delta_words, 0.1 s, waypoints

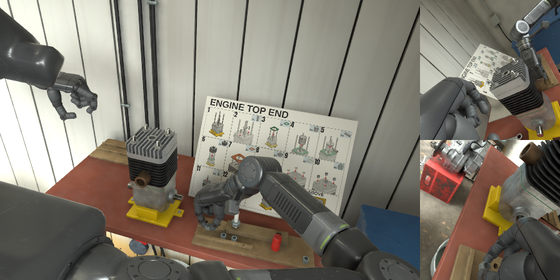R 26 590 560, 0 100 0, -89 0 45, 1, tips 15 35 125, 16 59 126, 7 44 67, -10 40 59, -21 39 54. L -296 371 695, 38 93 0, -93 38 -2, 17, tips 17 -24 106, 17 -69 108, 6 -43 74, -10 -41 66, -22 -39 60. Base. Camera 633, 3 52 85, 100 -5 0

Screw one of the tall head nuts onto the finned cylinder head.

R up 1 ccw 1 close 1t501510497i501490497m500500496r500501498l500501498 L away 1 close 1t500500500i500500500m500500500r500501500l501500500 B500500499
